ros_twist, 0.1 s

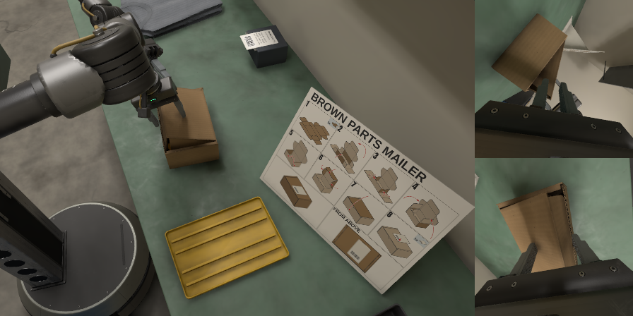R 490 23 116, 24 0 -97, -97 0 -24, 69. L 497 165 120, 46 -86 -21, 41 0 91, 22. Base. Camera 520 -661 899, 13 54 -83, 97 -23 0

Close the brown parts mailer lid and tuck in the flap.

right_twist: {linear: {x: -0.011, y: -0.004, z: -0.016}, angular: {x: 0.06, y: 0.24, z: 0.00}}
right_gripper: {position: 0.068}
left_twist: {linear: {x: -0.008, y: 0.079, z: 0.090}, angular: {x: 0.00, y: 0.56, z: 0.00}}
left_gripper: {position: 0.022}
cmd_vel: {linear: {x: 0.000, y: 0.000}, angular: {z: 0.00}}
